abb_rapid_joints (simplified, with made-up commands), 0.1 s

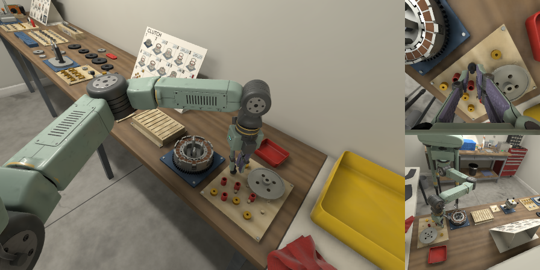R joints -45 94 83 96 85 97 -112, 756 -27 66, 0 -1 -100, 87 -49 0, 16. Torso joints 618. Base. Camera 378 -246 547, 52 54 -66, 76 -64 8
MoveAbsJ [-45.2,93.9,82.6,95.7,85.1,96.7,-111.8], v10, fine, tool0;
g_MoveTo 15.5;
Set_torso [617.9];
Set_base [0.0,0.0,0.0];

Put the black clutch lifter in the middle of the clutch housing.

MoveAbsJ [-45.3,93.4,83.0,95.9,85.6,96.2,-111.8], v50, fine, tool0;
